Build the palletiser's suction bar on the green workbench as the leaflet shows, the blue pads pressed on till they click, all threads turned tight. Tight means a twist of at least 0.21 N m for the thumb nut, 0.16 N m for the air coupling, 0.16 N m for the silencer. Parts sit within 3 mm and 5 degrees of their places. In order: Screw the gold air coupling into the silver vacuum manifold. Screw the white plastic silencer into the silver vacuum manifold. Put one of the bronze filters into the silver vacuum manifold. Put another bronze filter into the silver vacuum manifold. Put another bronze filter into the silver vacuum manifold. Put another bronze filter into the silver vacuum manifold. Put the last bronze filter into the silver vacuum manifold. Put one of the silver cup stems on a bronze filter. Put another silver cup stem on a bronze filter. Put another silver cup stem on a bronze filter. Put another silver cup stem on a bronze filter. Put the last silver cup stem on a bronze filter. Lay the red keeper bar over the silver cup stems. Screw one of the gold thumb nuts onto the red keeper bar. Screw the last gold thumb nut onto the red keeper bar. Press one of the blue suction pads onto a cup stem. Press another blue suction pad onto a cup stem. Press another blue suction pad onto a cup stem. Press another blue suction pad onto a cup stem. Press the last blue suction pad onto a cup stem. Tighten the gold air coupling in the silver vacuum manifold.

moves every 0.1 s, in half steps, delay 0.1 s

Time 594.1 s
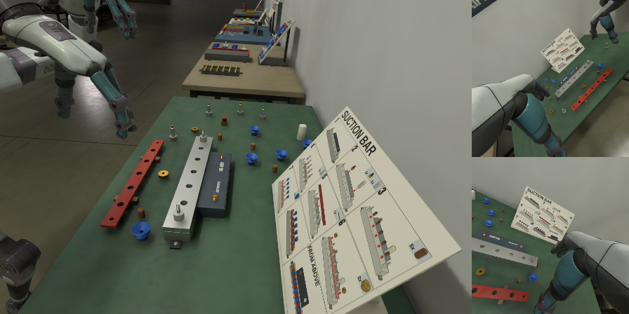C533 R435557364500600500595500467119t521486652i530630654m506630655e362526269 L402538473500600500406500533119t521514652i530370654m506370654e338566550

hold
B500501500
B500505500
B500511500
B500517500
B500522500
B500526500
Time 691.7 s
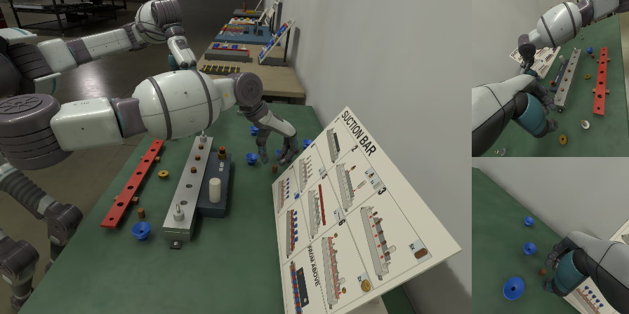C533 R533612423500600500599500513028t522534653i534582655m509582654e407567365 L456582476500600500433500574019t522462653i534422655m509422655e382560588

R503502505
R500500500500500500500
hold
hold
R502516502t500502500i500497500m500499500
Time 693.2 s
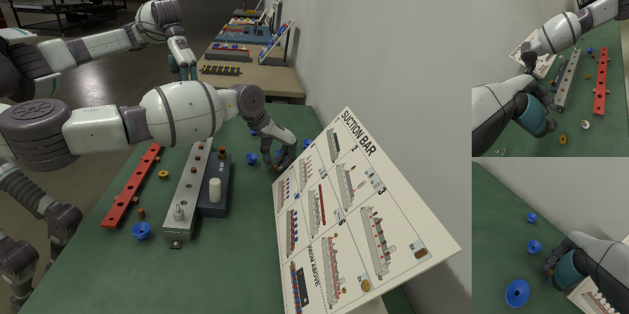C533 R535619424500600500599500513006t521542654i534567655m509570655e407571367 L456582476500600500433500574019t522462653i534422655m509422655e382560588

Rt502514495i498496498m500497497
Rt502512496m500495498
Rt501511497i498493498m500493498
R500500500
Rm500493497
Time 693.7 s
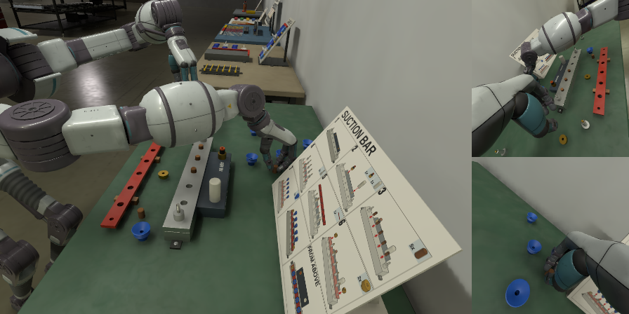C533 R535619424500600500599500513004t521545653i534568655m509571655e407571367 L456582476500600500433500574019t522462653i534422655m509422655e382560588

R498500500
R493490495500498500500
R484476489
R465466480500496500500e490478439
R447464468502494500500e483478412
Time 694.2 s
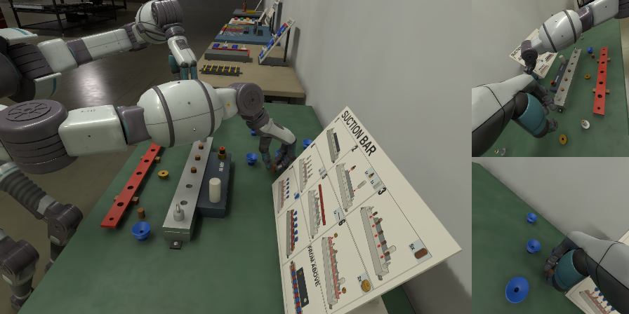C533 R532616423500600500599500514004t521544653i533567655m509571654e406569360 L457582476500600500433500574019t522462653i534422655m509422655e382560588

R427464455502494502500e471480389
R414466446502494502500e460484379
R406470443502494502500e454486380
R404472443502494502500e449490387
R404476445501494504500e449492400
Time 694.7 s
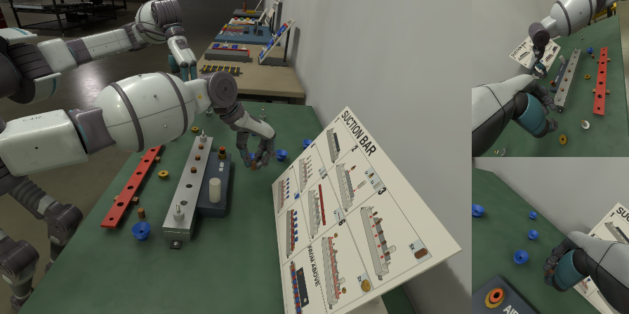C533 R511608410501600500598499519004t521544653i533567655m509571654e395564329 L456582476500600500433500574019t522462653i534422655m509422655e382560588

R404480443501494504500e442494403
R402486442499492504500e437496406
R404488443e434498411
R408494445501494504500e435500420
R417498451501494504500
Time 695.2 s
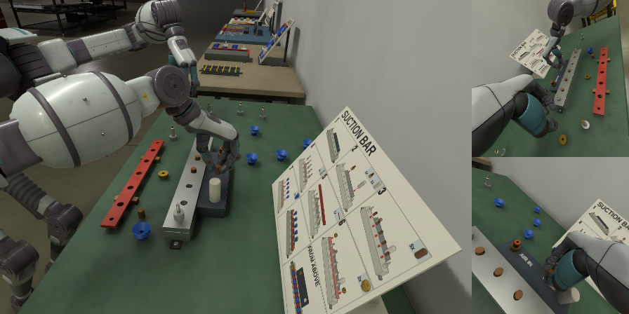C533 R486604395501600500597499524004t521544653i533567655m509571654e378564305 L456582476500600500433500574019t522462653i534422655m509422655e382560588

R434506460499494504500t502512496i499495498
R448512471500494502500
R469516482502494502500
R486516489
R495512495500498502500
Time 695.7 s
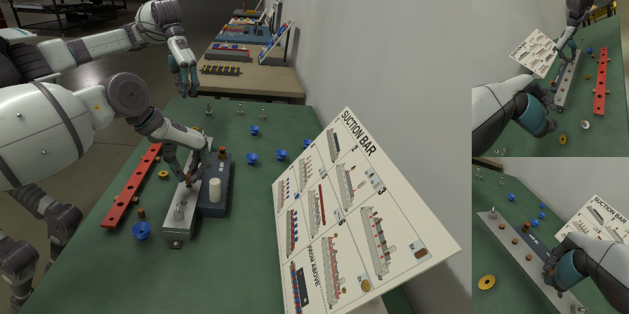C533 R472606387501600500596499529004t521544653i534567655m509571654e368567295 L456582476500600500433500574019t522462653i534422655m509422655e382560588

R498504500500498502500
hold
hold
R505502507502500498500
R508502512503500496500
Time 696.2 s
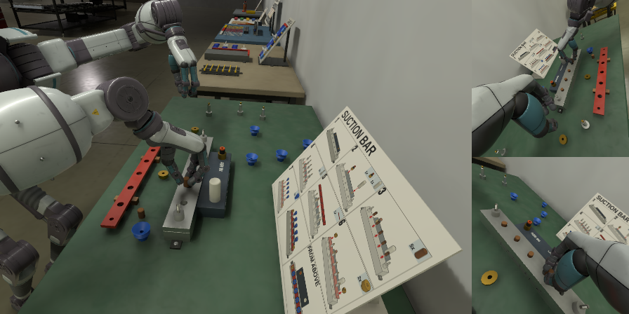C533 R472607387500600500595500530004t521544653i534567655m509571654e368567295 L456582476500600500433500574019t522462653i534422655m509422655e382560588

R507504509
R501502504500500498500
R500506500
R500508498
R500510500e500498500
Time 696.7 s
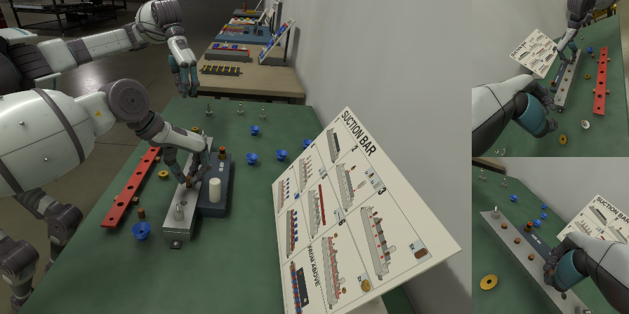C533 R473608389502600501595498530004t521544653i534567655m509571654e369568295 L456582476500600500433500574019t522462653i534422655m509422655e382560588

R500510500
R500506500
hold
R500500500
hold
Rt501509498i499496499m499495498
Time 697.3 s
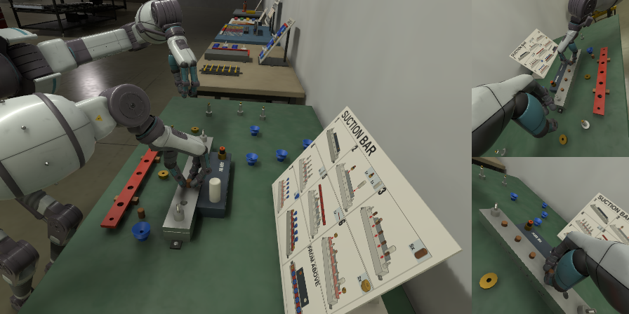C533 R473610388502600501595498530004t521544653i534567655m509571654e369568295 L456582476500600500433500574019t522462653i534422655m509422655e382560588

Rt500503499i500499499m500498499
R500498500t500499500i500501500m500501500
R500496500
R500496500t500499500i500501500m500501500
Ri500501500m500501500
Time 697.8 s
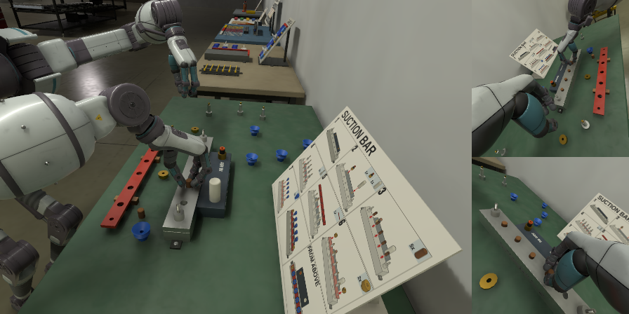C533 R473609389502600501595498530008t521542653i534569655m509572655e369568295 L456582476500600500433500574019t522462653i534422655m509422655e382560588

Rt500497500i500503500m500503500
Rt500494500i500509500m500507500
Rt500494500i499510500
Rt500497500i499506500m500503500
R498498500t500501500i500501500
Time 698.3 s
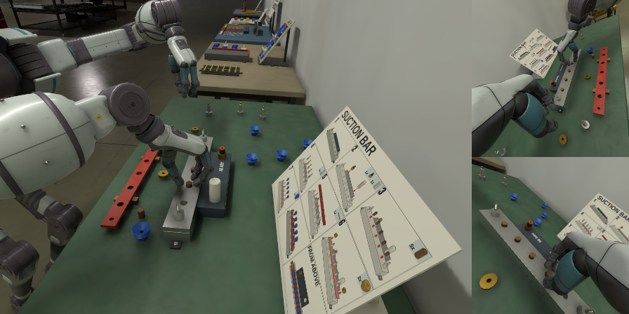C533 R473609389502600501595498530022t521537653i533579655m509579655e369568295 L456582476500600500433500574019t522462653i534422655m509422655e382560588

R493488495500494500500t500498500i500502500m500502500
R484478487500488500500t500497500i500504500m500504500
R468474474500482500500
R450474463500476502500
R432478447500472502500e436498450
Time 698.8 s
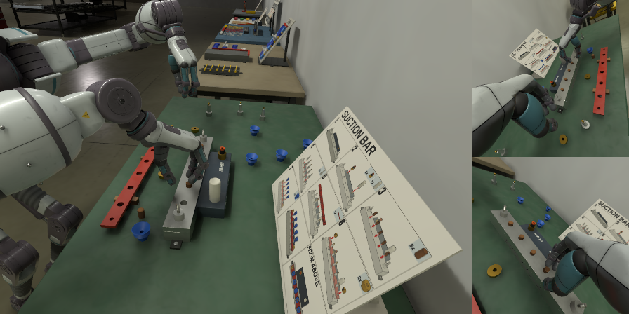C533 R466604384502600501591498542027t521534653i533582655m509582655e362567290 L456582476500600500433500574019t522462653i534422655m509422655e382560588

R421484440500472502500e424500446
R421500440500472502500e423510450
R430514447500472502500e430520457
R448530460499472504500e450522471
R466538474499474504500e467522482
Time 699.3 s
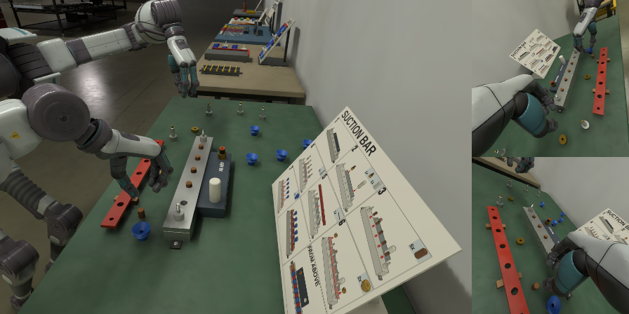C533 R448605370502600500577499564028t521534653i533582655m509582655e344570278 L456582476500600500433500574019t522462653i534422655m509422655e382560588

R484536487499476504500
R495526495500482502500
R498514500500490502500
hold
hold
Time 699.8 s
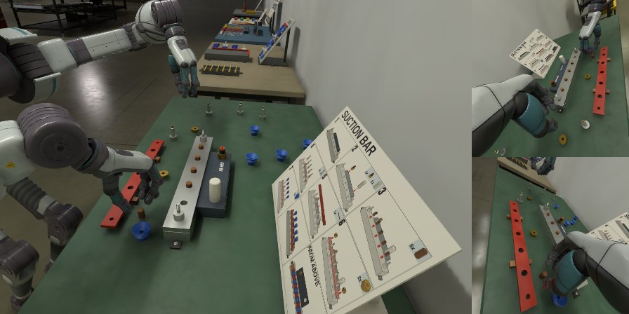C533 R445611368500600500568500574028t521534653i533582655m509582655e342574277 L456582476500600500433500574019t522462653i534422655m509422655e382560588

hold
R504518503t500503500i500497500m500498500
R507536507t500506500i500494500m500494500
R505540507i500494500
R502530502t500505500i500493500m500494500
R500518500t500504500i500493500m500494500
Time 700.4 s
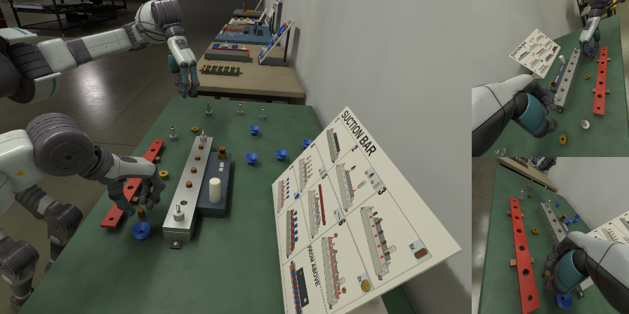C533 R446617369500600500568500574017t521539653i533577655m509577655e343577278 L457582476500600500433500574019t522462653i534422655m509422655e382560588

R498510500t500504500i500493500m500494500
Rt500505500i500493500m500494500
R500504500t500502500i500493500m500494500
Rt501503499i500497499m500498499
Rt501508497i499497497m499497497
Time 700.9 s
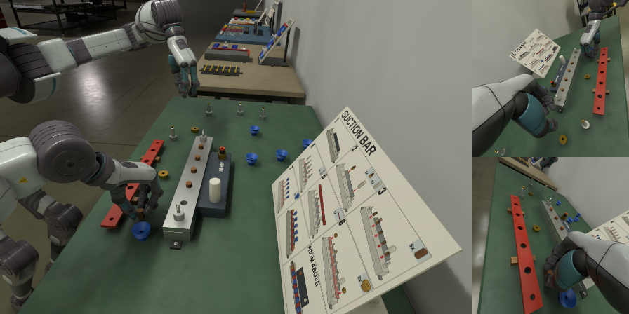C533 R446619369500600500568500574006t521542654i534568656m509570656e343578278 L456582476500600500433500574019t522462653i534422655m509422655e382560588

Rt502513496i499496497m499497497
Rm499496498
Rt501511497i499494498m500495498
Ri498494498
hold
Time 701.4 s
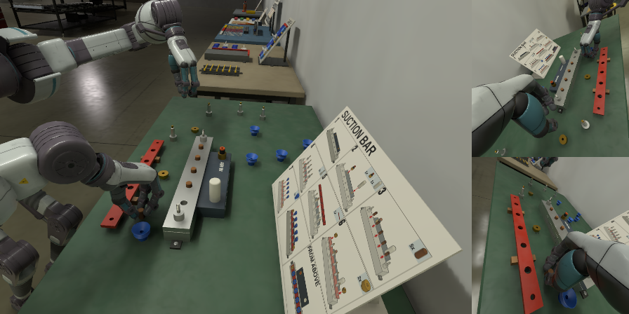C533 R446619369500600500568500574004t522545653i534568654m509571654e343578277 L456582476500600500433500574019t522462653i534422655m509422655e382560588

hold
R502488500500502500500
R506476501500504500500e504482501
R516460501500506500500e515474507
R530452503500508500500e524474512
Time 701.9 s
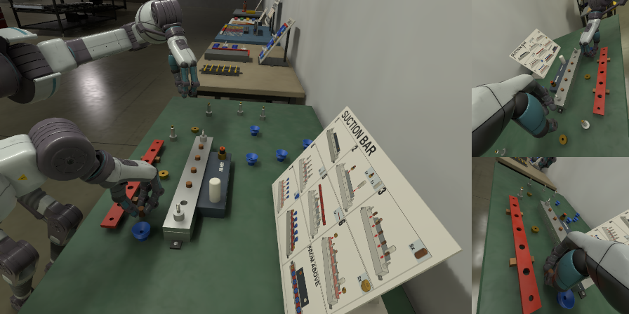C533 R447616369500600500569500572004t521545653i534568655m509570654e344575278 L456582476500600500433500574019t522462653i534422655m509422655e382560588

R552448505500510500500e539476521
R568454506500510500500e553476532
R576468507500508500500e555482534
R574480507498508500500e549486533
R562494507498510498500e542494530
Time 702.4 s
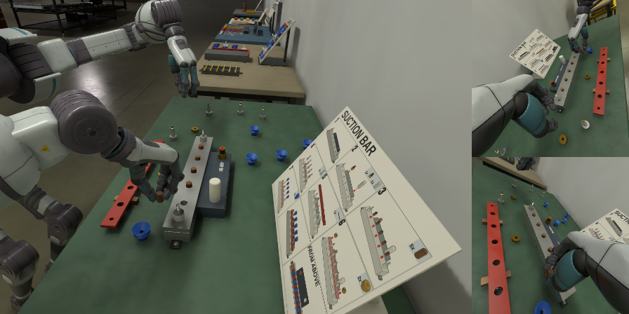C533 R463605371499600500575500567004t521545653i534568655m509570654e357570286 L456582476500600500433500574019t522462653i534422655m509422655e382560588

R548502506500510498500e529498521
R530510503500508498500
R516512501498506498500
R506508499
hold
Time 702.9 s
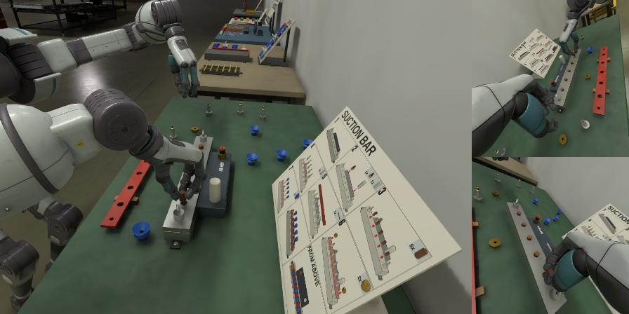C533 R472606371500600500579500561004t521545653i534568655m509570654e361570289 L456582476500600500433500574019t522462653i534422655m509422655e382560588

R500500500
hold
hold
R500502502502500500500
R499502504502500498500
R499504504
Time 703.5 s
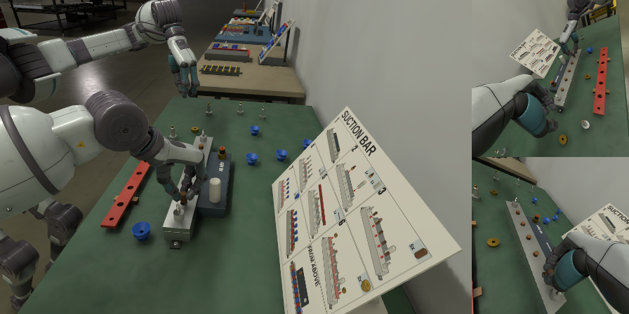C533 R472606372500600500579500561004t521545653i534568655m509570654e361570289 L456582476500600500433500574019t522462653i534422655m509422655e382560588

R498506502
R500510500
R500510500
R500512500
R500514500
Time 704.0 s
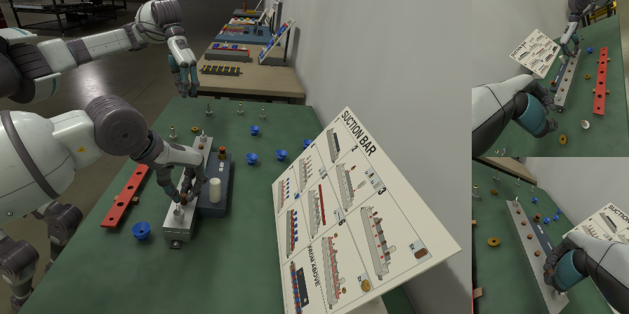C533 R472608372501600501579499561004t521545653i534568655m509570654e361572289 L456582476500600500433500574019t522462653i534422655m509422655e382560588

R500510500
hold
hold
Rt500507498i499495499m500496499
R500498500t500502499i500498499m500499499
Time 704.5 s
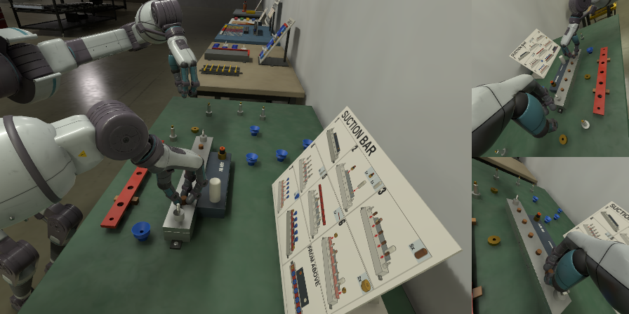C533 R472610372501600501579499561004t521545653i534569655m509571654e361572289 L456582476500600500433500574019t522462653i534422655m509422655e382560588

Rt500499500i500501500m500501500
R500496500
Rt500499500i500502500m500501500
Rm500501500
Rt500497500i500503500m500503500
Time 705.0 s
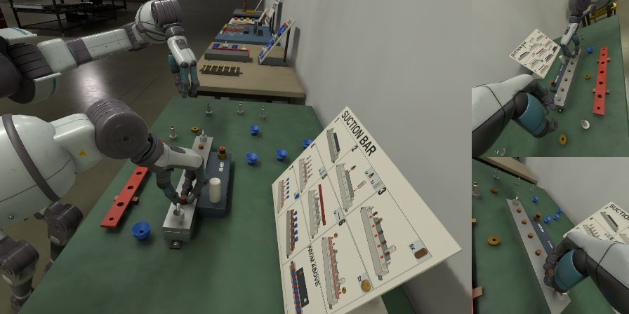C533 R472609372501600501579499561008t521542653i534571655m509572654e361572289 L456582476500600500433500574019t522462653i534422655m509422655e382560588

Rt500494500i500508500m500506500
Ri499508500
Rt500498500i499505500m500503500
hold
R499492506500502500500t500497500i500503500m500504500 L504500511
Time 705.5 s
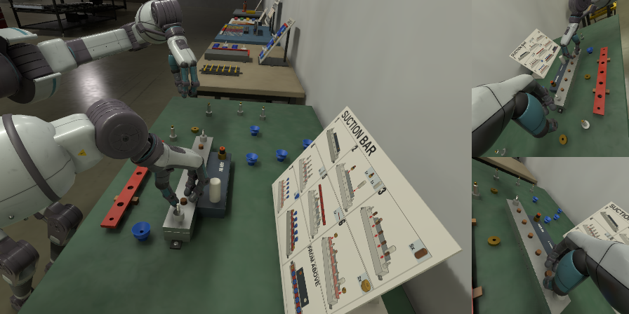C533 R472609372501600501579499561020t521538653i533578655m509578654e361572289 L456582476500600500433500574019t522462653i534422655m509422655e382560588

R495482517500504500500 L510500524
R489474539500506500500 L517500544
R483472562500508500500e516474513 L523500563
R475474583500508500500e525472521 L531500580
R471478598500508502500e532472528 L534500593
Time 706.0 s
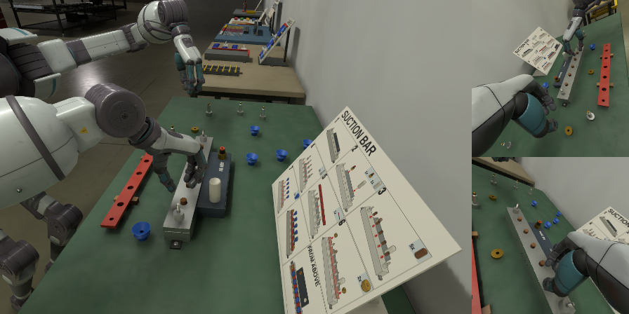C533 R469603384501600501583499556026t521535653i533581655m509582654e364567291 L462582489500600500433500574019t522462653i534422655m509422655e376563591

R470482604500510502500e539476535 L538500598
R469484606500510500500e540472539 L539500600
R469488608500508500500 L539502600
R469490608500508500500 L537500600
R469494606500510500500 L536500594
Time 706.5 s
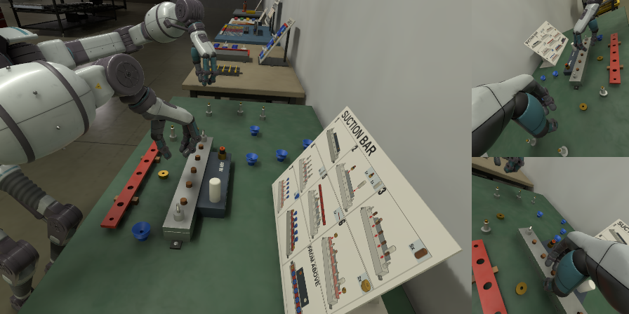C533 R460600413500600500587500549027t521534653i533581655m509582654e376561303 L472582515500600500433500574019t522462653i534422655m509422655e369566595

R469492606500510500500e548472561 L534500585
R469494606500508500500e549472567 L528500572
R467498608500508500500e550478574 L522500559502500500500
R469500608500508500500e549482578 L515500541
R469502606500508500500e547482581 L510500524
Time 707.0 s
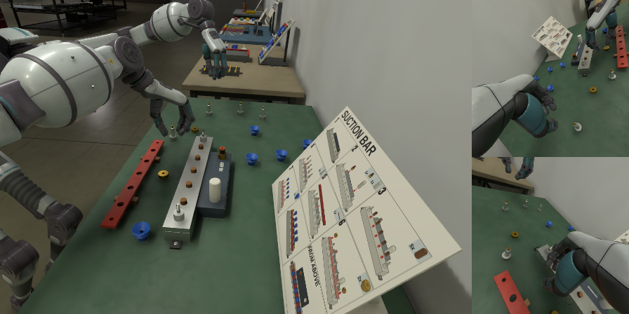C533 R452599441500600500591500541027t521534653i533581655m509582654e389555321 L479582533500600500433500574019t522462653i534422655m509422655e368567595

R470506600500510500500e544486585 L506498511
R474508593500510500500e538486582
R478512577500508500500 L500500500
R483516560500508500500
R487518538500508500500
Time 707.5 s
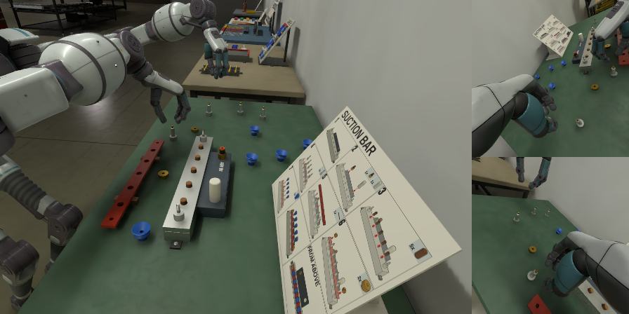C533 R446601464500600500594500533027t521534653i533581655m509582654e399552341 L479582535500600500433500574019t522462653i534422655m509422655e368567595

R492516521500506500500
R497510508
hold
hold
hold
R502526500t501503500i500497500m500497500
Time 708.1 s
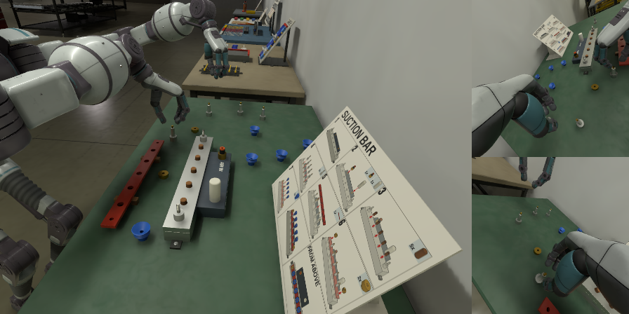C533 R445604467500600500595500530027t521534653i533581655m509582654e400553344 L479582535500600500433500574019t522462653i534422655m509422655e368567595

R506552503t501505500i500495500m500495500e504526501
R504556503i500495500e504526501
R502540500t500504500i500495500m500495500
R500526500t500503500i500495500m500495500
R500514500t500503500i500495500m500495500
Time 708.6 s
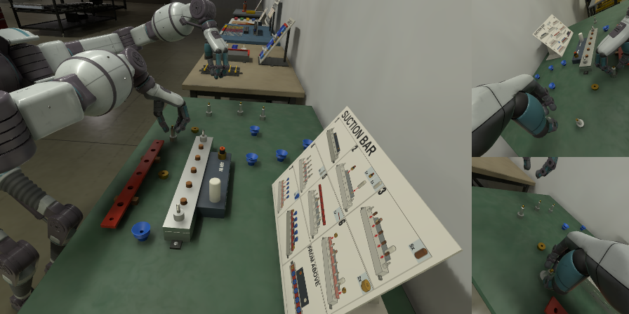C533 R446614467500600499595501530015t522540653i534575655m509576655e401559344 L479582535500600500433500574019t522462653i534422655m509422655e368567595

Rt500503500i500494500m500495500
R500504500t500503500i500494500m500495500
Rt500504500i500494500m500495500
R500502500t500499500i500498500m500495500
R500502500t500501499i500498499m500499499
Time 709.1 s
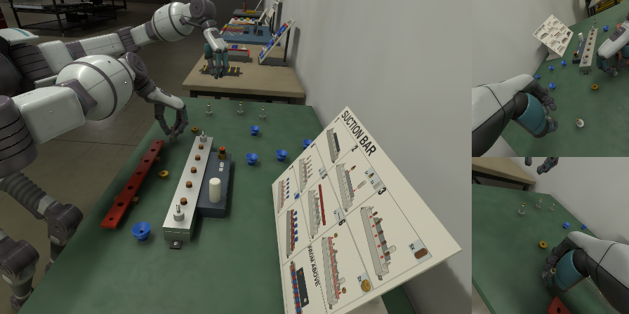C533 R446616467500600500595500530005t522543653i534568655m509569655e401560344 L479582535500600500433500574019t522462653i534422655m509422655e368567595

Rt500506498i499496498m500498498
Rt501510497i499496498m500498498
hold
Rt501507498
hold
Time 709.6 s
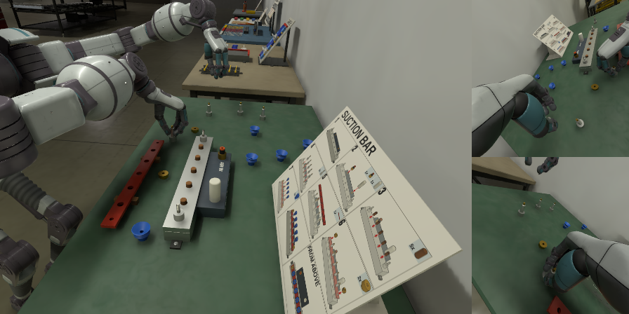C533 R446616467500600500595500530003t522544652i534567654m509568654e401560344 L479582535500600500433500574019t522462653i534422655m509422655e368567595

R500498498
R503488492
R507478483
R513468462
R519464440e477480447
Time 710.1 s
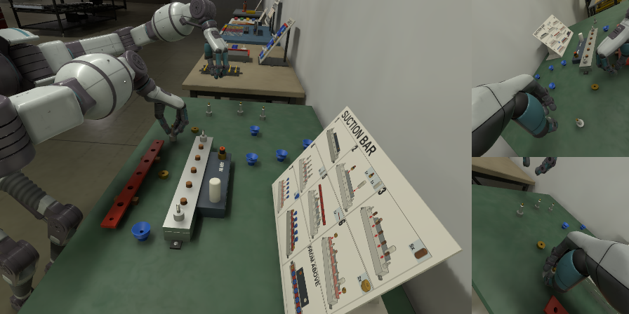C533 R447613465500600500595500530003t522544652i534567654m509568654e399558341 L479582535500600500433500574019t522462653i534422655m509422655e368567595

R528462420e469480434
R533464406e464488427
R536470401e461496424
R536472401e459494430
R536474399500502500500e457494432
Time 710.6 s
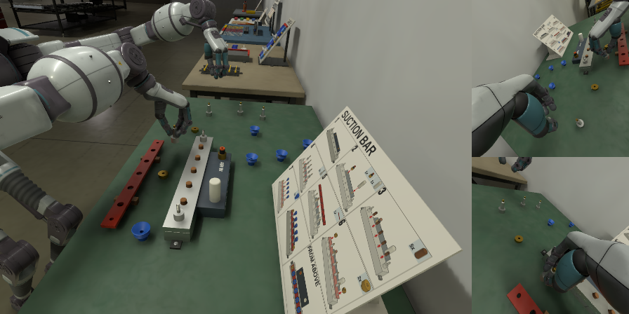C533 R454604442500600500595500531003t522544652i534567654m509568654e390555322 L479582535500600500433500574019t522462653i534422655m509422655e368567595

R536476397t500508498i499496499m500496498e456498436
R536478397t501509498e456504437
R536480397t501510497i499495498m499495498e457502444
R536486397e457504446
R536486399t501510497i499494498e460504452
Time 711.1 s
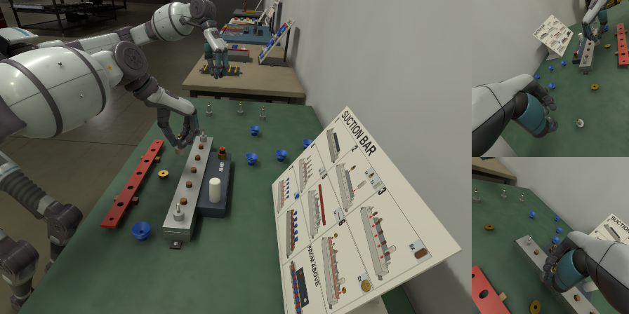C533 R464598414500600500595500530002t522545652i534566654m509568654e378555306 L479582535500600500433500574019t522462653i534422655m509422655e368567595

R533494402e463512457
R532494412e469510466
R525506427e473512471
R520510445e481508480
R512514466
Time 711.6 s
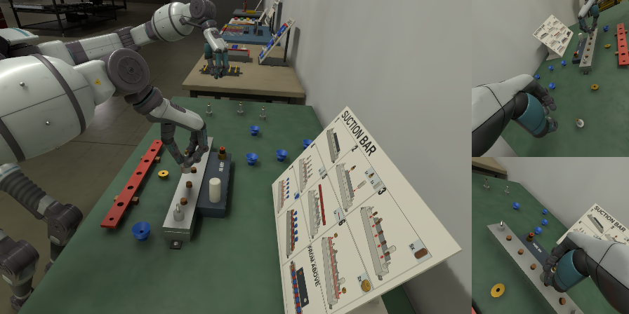C533 R472597391500600500595500530001t522545652i534566654m508568654e370558297 L479582535500600500433500574019t522462653i534422655m509422655e368567595

R507514483t500506499i498496499m500497499
R503508494
hold
hold
R498502502505500497500
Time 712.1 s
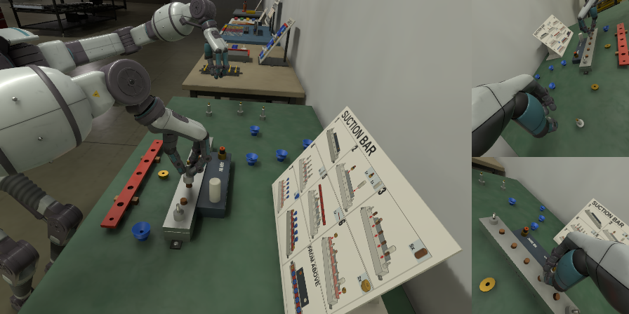C533 R473599388500600500595500530002t522545653i534567655m508568654e369560296 L479582535500600500433500574019t522462653i534422655m509422655e368567595

R496504501507500493500
R496508501507500495500
R498508500
R500508500
R502510502
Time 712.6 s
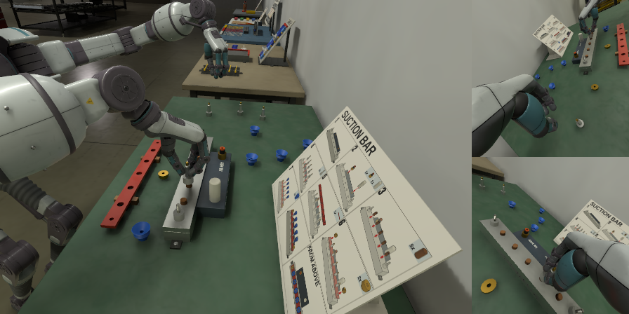C533 R472601388503600504595496530002t522545653i533567655m508568654e367563294 L479582535500600500433500574019t522462653i534422655m509422655e368567595

R500512502
R500512500
R500512500
R500510500
R500506500
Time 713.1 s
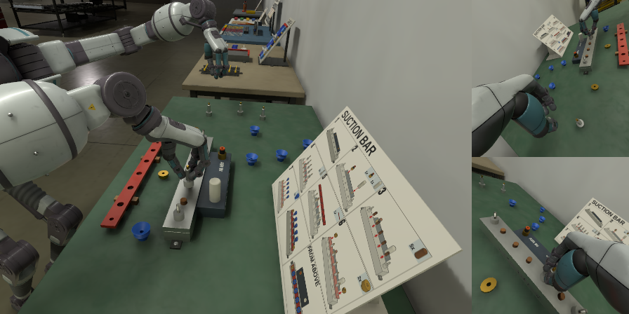C533 R473604388503600504595496530002t522545653i533567655m508568654e367564294 L479582535500600500433500574019t522462653i534422655m509422655e368567595

hold
hold
Rt500505499i500497499m500498499
R500498500t500502500i500499500m500499500
R500496500t500499500i500501500m500501500
hold
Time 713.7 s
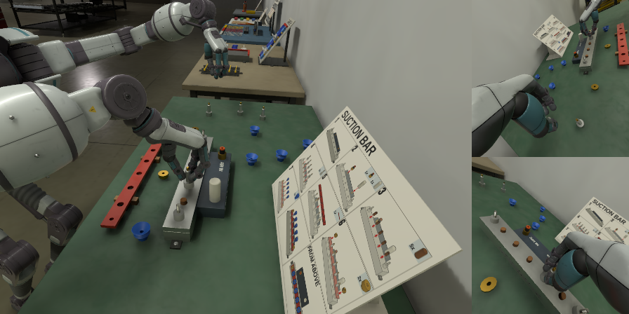C533 R473604388503600504595496530003t522544653i534567655m508568655e367564294 L479582535500600500433500574019t522462653i534422655m509422655e368567595

R500498500t500499500i499501500m500501500
Rt500499500i500501500m500501500
Rt500497500i500503500m500503500
Rt500493499i500511500m500509499
Ri500510499
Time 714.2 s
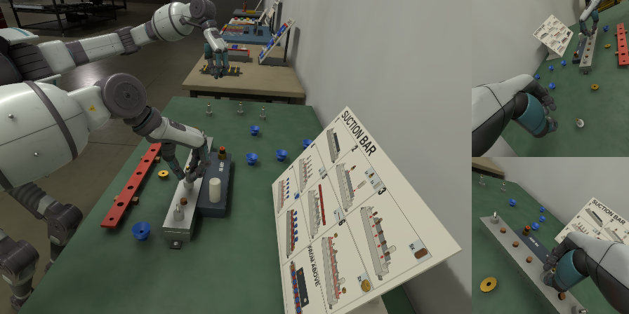C533 R473604388503600504595496530008t522542653i534570655m508571655e367564294 L479582535500600500433500574019t522462653i534422655m509422655e368567595

Rt500497500i500506499m501505500
R500498500
R500486500t500497500i500503500m500503500
R500470500t500497500i500504500m500504500
R500450498e501470504
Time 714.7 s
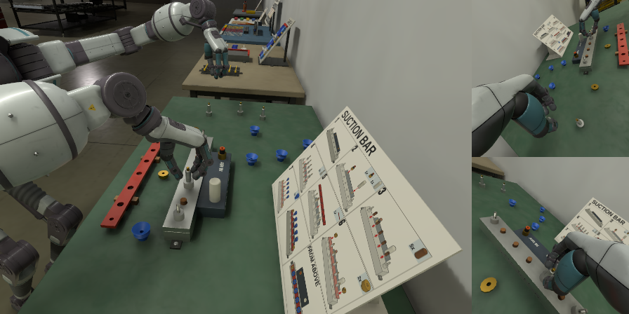C533 R473602388503600504595496530023t521536653i534579654m509579654e367563294 L479582535500600500433500574019t522462653i534422655m509422655e368567595

R500438490498500500500e498466502
R500446455e480472486
R498468418
R498484394500500502500
R499498390
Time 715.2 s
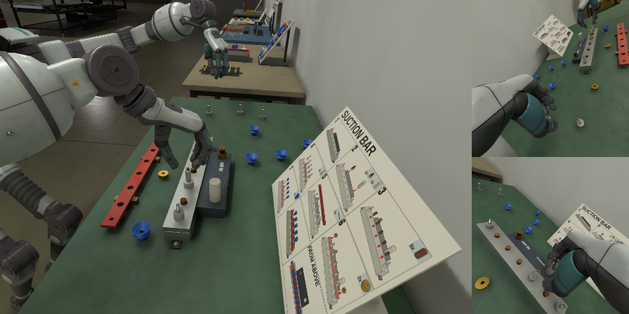C533 R472590377503600503595496530027t521534653i534582654m509582654e361559289 L479582535500600500433500574019t522462653i534422655m509422655e368567595

R499502392e450506463
R498504394498500502500
R498504394
R498508394
R498514394e458512474
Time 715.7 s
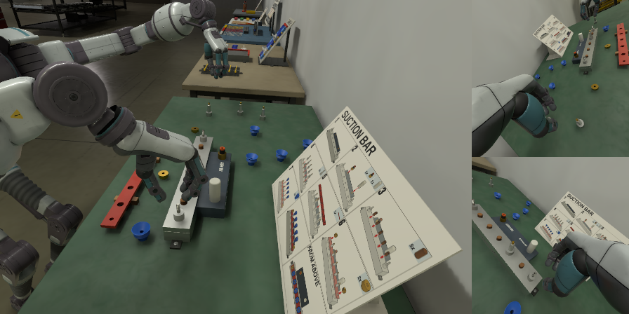C533 R472590348502600502595497530027t521534653i534582654m509582654e348562281 L479582535500600500433500574019t522462653i534422655m509422655e368567595

R498514394498502502500e465508480
R498512396e469510482
R498516396e469512482
R498520396e472512485
R498522396498500502500e474512487
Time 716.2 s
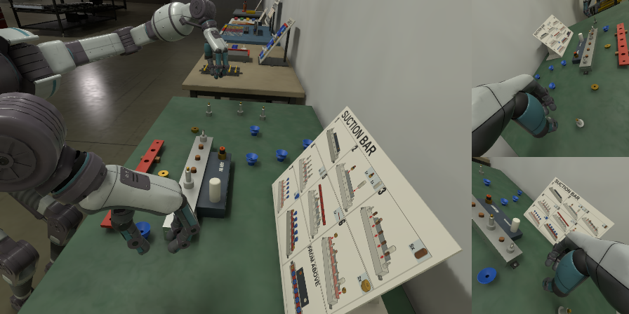C533 R471594320501600502595498530027t521534653i534582654m509582654e339565276 L479582535500600500433500574019t522462653i534422655m509422655e368568595

R498522404e479510490
R499526414
R500524431
R499526449498500502500
R499524469
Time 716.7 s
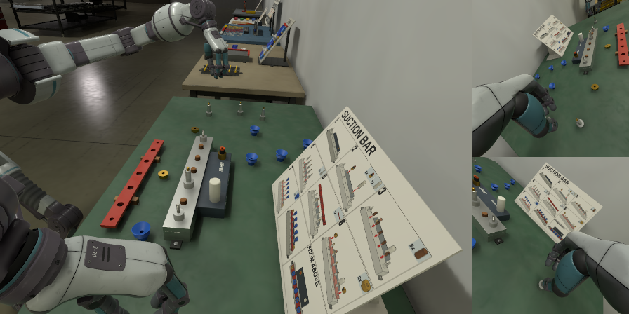C533 R470601297501600501595499530027t521534653i534582654m509582654e336569274 L479582535500600500433500574019t522462653i534422655m509422655e368568595

R500518486
R501508496
hold
R500500500
hold
